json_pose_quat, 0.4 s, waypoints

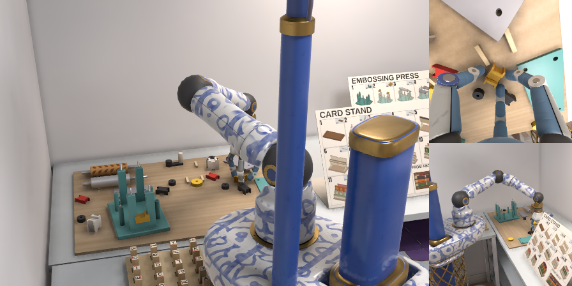R 474 -318 31, 0 0 -100, -100 -1 0, 36, tips 0 -40 147, 17 9 146, -17 9 146. Base. Camera -634 921 935, 64 -64 -43, -71 -70 -1
{"arm": {"position": [0.474, -0.318, 0.031], "rotation": [0.001, -0.712, 0.703, 0.001], "gripper": 0.036, "thumb": [0.000, -0.040, 0.147], "index": [0.017, 0.009, 0.146], "middle": [-0.017, 0.009, 0.146]}, "base": [0.000, 0.000, 0.000]}

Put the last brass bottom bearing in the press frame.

{"arm": {"position": [0.474, -0.318, 0.030], "rotation": [-0.002, -0.713, 0.701, 0.002], "gripper": 0.031, "thumb": [0.000, -0.036, 0.149], "index": [0.013, 0.007, 0.146], "middle": [-0.013, 0.007, 0.147]}}
